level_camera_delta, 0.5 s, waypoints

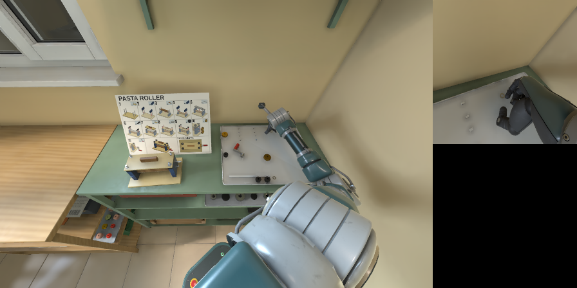R 300 583 578, -15 97 18, 79 1 62, 10, tips 18 29 106, 18 65 108, 6 44 74, -10 40 66, -22 39 60. Base. Head -39 50. Camera 619, 0 77 64, 100 0 0

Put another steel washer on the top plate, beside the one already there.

R524518513501508498499t500501500i500500500m500500500r500500500l500500500 B500500500
